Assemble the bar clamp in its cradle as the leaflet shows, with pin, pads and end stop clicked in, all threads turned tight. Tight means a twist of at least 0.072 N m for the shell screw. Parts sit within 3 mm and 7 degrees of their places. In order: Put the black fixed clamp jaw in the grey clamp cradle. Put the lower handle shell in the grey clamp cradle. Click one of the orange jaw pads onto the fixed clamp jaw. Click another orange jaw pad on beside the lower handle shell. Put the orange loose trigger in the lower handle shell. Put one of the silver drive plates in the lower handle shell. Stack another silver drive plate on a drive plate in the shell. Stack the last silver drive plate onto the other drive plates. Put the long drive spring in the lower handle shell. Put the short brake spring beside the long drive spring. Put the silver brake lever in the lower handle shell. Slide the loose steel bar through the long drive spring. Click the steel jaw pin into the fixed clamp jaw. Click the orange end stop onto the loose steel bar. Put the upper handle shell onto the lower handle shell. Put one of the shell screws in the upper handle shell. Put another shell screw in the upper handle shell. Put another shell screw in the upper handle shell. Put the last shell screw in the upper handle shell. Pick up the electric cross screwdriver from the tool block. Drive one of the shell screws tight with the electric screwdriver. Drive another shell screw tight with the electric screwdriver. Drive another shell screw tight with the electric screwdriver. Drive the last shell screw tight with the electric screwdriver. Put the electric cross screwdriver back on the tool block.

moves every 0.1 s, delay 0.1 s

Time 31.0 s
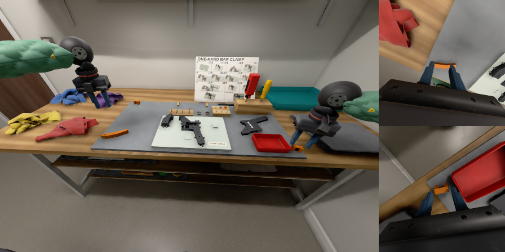C539 R614599338500600500408500539043e695547241 L403573375500600500598500519036e317523282 E503538

R500507499
hold
hold
R500498499500500500481
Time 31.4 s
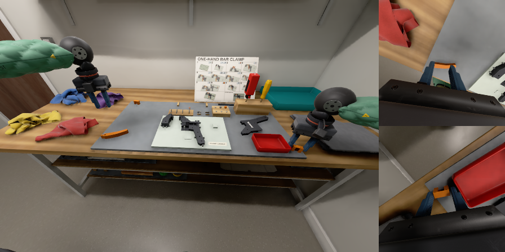C539 R614603338500600500408500539043e695548241 L403573375500600500598500519036e317523282 E503538

hold
hold
hold
R500498499
R500495499
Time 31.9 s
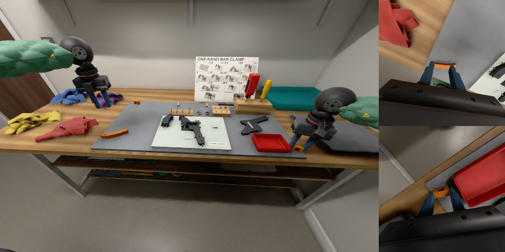C539 R614603338500600500408500539035e695548241 L403573375500600500598500519036e317523282 E503538

R499490499
R497481500500501500500
R493474502500502500500
R479476507500506500500e494480528
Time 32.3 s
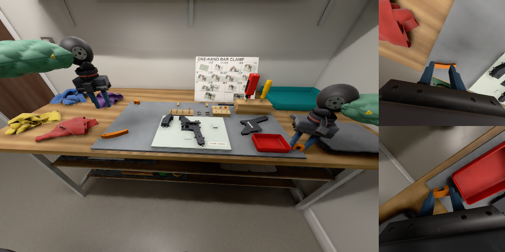C539 R614599338500600500408500540035e695547241 L403573375500600500598500519036e317523282 E503538

R462482514500510500500e490471545
R450489519500512499500e485466558
R445495521500513500500
R444497521500514500500
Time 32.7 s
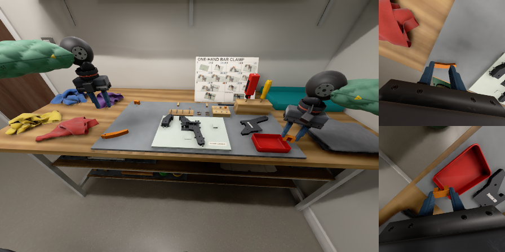C539 R601592343501600500414501551035e691538256 L403573375500600500598500519036e317523283 E503538

R445497520501514501500e473473561
R444498520501515501500e469472561
R445498520501515501500
R445498520500514500500
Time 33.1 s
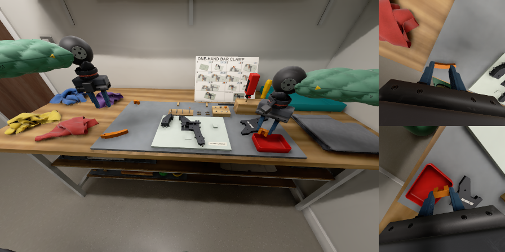C539 R578591352501600500426501567035e681526280 L403573374500600500598500519036e317523282 E503538

R445498521500514500500e461481557
R445498521501514501500e457482554
R447497520501514501500e457484549
R446497520501514501500e454487548
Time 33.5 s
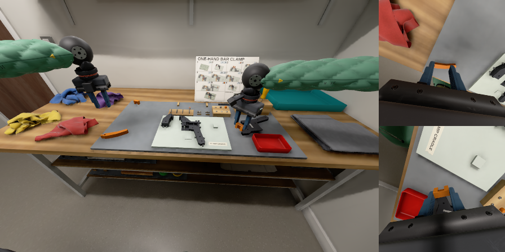C539 R555591361501600499441501581035e666517303 L403573374500600500598500519036e317523282 E503538

R447497520500514501500e452487545
R446498521500514501500
R446498521501514500500
R446498521501514500500
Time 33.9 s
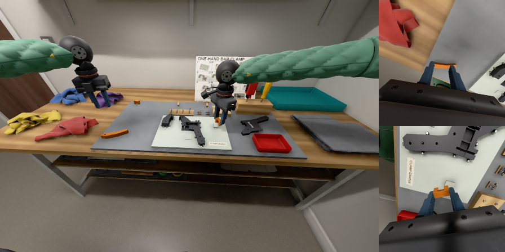C539 R533590370500600499459501591035e647511321 L403573374500600500598500519036e317523282 E503538

R447497520501514501500e446494535
R445497520500515501500e444494533
R445497520501515500500e443496531
R446497521501514500500e442500529
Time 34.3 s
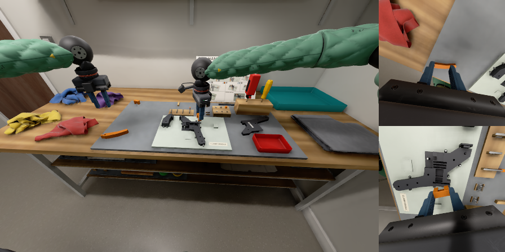C539 R510590379500600499478501598035e626507335 L404573374500600500598500519036e318523281 E503538

R446497521501514501500e443499525
R451498519501513501500
R457499517501512501500
R470504511500508500500
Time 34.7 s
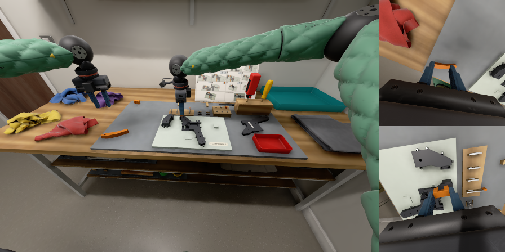C539 R488589387500600500498500600035e604505344 L404573374500600500598500519036e318523281 E503538

R485509505500504500500
R495508502
hold
hold
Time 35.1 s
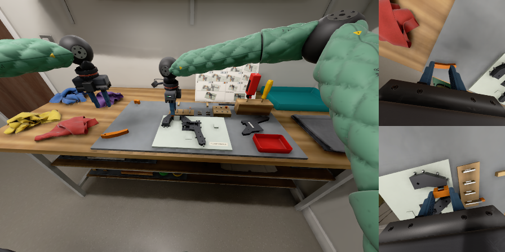C539 R480592391501600499506501600035e595507348 L404573374500600500598500519036e318523281 E503538

hold
hold
hold
R502498499
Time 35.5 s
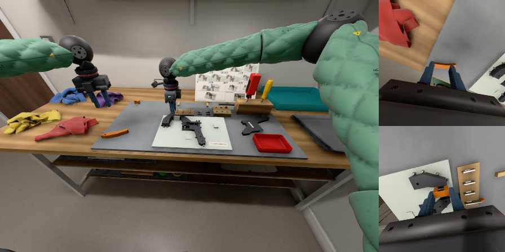C539 R479592391500600500506500600035e595507348 L404573374500600500598500519036e318523281 E503538

hold
R502498499
hold
hold
L501498499
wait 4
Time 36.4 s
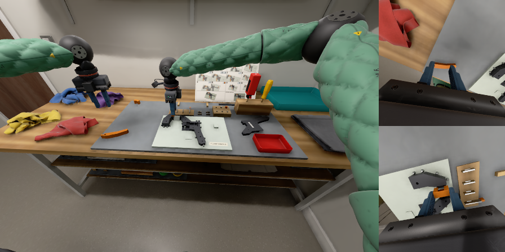C539 R480592391501600500506500600035e595507348 L404573374500600500598500519036e318523281 E503538

hold
R501499499
R501500499
R501501498
R501501498
R501501498
R501501499
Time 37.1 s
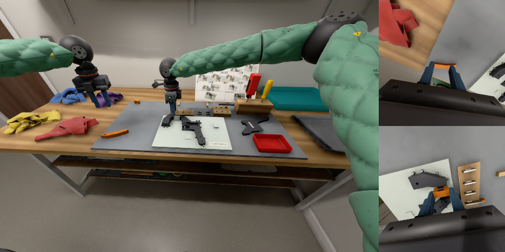C539 R480593391501600500506500600035e595507348 L404573374500600500598500519036e318523281 E503538

R501501499
R501501499
R501502499
R501503499
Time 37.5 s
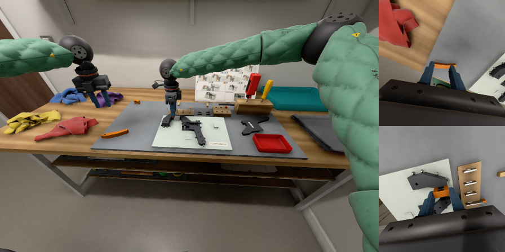C539 R480594391501600500506500600035e595508348 L404573374500600500598500519036e318523281 E503538

R500503499
R500503499
R501503499
R501504499
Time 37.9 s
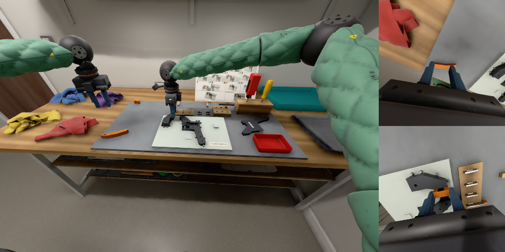C539 R480596391501600499506501600035e595509348 L404573374500600500598500519036e318523281 E503538

R501503499
R501503499
R501503499
R501504499
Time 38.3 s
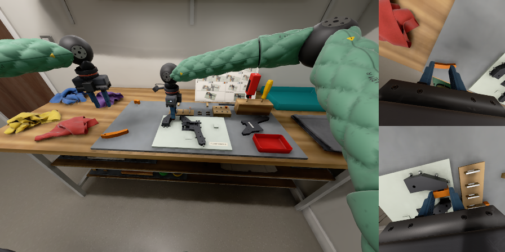C539 R480598391501600499506500600035e595510349 L404573374500600500598500519036e318523281 E503538

R500503499
R500503499
R501505499
R501507499
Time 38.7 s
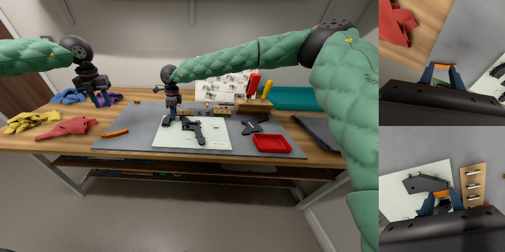C539 R480599391501600500506500600035e595511349 L404573374500600500598500519036e318523282 E503538

R501508499
hold
hold
R501503499e495502502 L502500507500501500518
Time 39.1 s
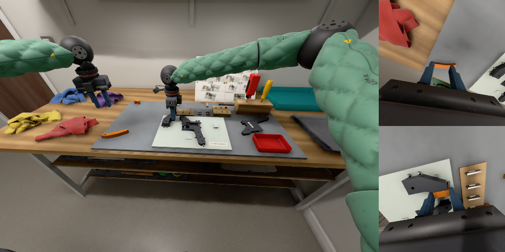C539 R480600391500600500506500600035e595511350 L404573374500600500598500519036e318523282 E503538

R501500498500500500510 L503502515500503500500
R501499499500500500508 L504505527500505500500
R501498499 L505507537500508500500
R501494498 L507509545501510500500e522488537
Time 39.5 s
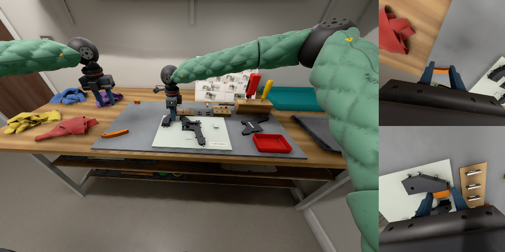C539 R480600391500600500506500600043e595510349 L405575382500600500599500514036e321521286 E503538

R501490498 L508510549501510500500e525488540
R501488498 L508510551501510500500e527491542
R502487498 L507511552501511500500e529495544
R507484497 L507512553501511500500e531498545
